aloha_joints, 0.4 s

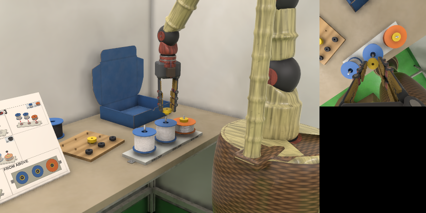R joints -6 6 24 115 0 35 -151, 473 47 175, 0 0 -100, -40 -92 0, 36. Torso joints 244. Base. Camera -512 947 596, 72 -63 -30, -66 -76 1
[-0.101, 0.108, 0.416, 2.011, 0.007, 0.606, -2.632, 0.27, 0.244, 0.000, 0.000, 0.000]

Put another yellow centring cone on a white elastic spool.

[-0.089, 0.129, 0.416, 1.990, 0.007, 0.606, -2.644, 0.19, 0.244, 0.000, 0.000, 0.000]
